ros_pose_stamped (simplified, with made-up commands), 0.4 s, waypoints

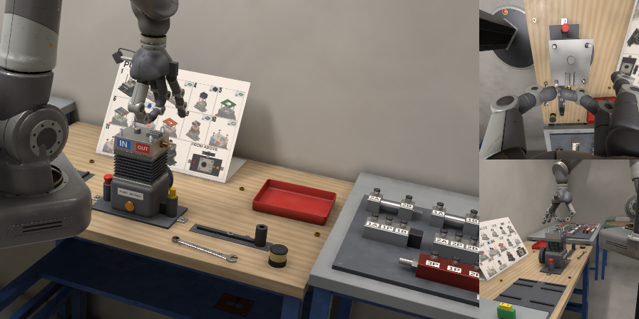R 393 221 1042, 0 0 -100, 80 60 0, 5, tips 0 -16 158, 30 102 173, 0 12 160, -30 101 173. Base. Camera -183 -1186 1596, 47 79 -39, 88 -47 9
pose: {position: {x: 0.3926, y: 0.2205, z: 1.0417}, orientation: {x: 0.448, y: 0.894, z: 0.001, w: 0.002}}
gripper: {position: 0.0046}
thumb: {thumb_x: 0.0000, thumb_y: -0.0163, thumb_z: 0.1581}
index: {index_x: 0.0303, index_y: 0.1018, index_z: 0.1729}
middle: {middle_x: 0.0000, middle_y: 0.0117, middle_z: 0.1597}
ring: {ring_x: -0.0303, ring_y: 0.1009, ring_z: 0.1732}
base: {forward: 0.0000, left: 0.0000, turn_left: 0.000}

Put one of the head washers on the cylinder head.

pose: {position: {x: 0.3432, y: 0.2699, z: 1.0289}, orientation: {x: 0.412, y: 0.911, z: 0.000, w: -0.003}}
gripper: {position: 0.0000}
thumb: {thumb_x: 0.0000, thumb_y: -0.0147, thumb_z: 0.1567}
index: {index_x: 0.0303, index_y: 0.1006, index_z: 0.1735}
middle: {middle_x: 0.0000, middle_y: 0.0077, middle_z: 0.1578}
ring: {ring_x: -0.0303, ring_y: 0.1010, ring_z: 0.1731}
